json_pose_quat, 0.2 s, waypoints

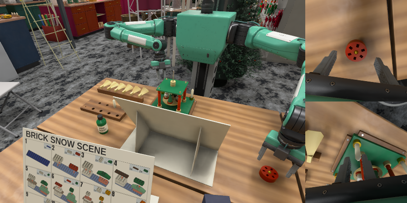R 420 -115 108, 21 21 -95, -70 72 0, 24. L 716 502 66, 0 0 -100, 30 95 0, 82. Base. Camera 1243 337 606, -69 -44 -57, -52 85 -3
{"right": {"position": [0.420, -0.115, 0.108], "rotation": [0.140, -0.371, 0.916, 0.056], "gripper": 0.024}, "left": {"position": [0.716, 0.502, 0.066], "rotation": [0.002, -0.153, -0.988, 0.000], "gripper": 0.082}, "base": [0.000, 0.000, 0.000]}

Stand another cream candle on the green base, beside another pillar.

{"right": {"position": [0.449, -0.137, 0.137], "rotation": [0.142, -0.303, 0.941, 0.045]}}
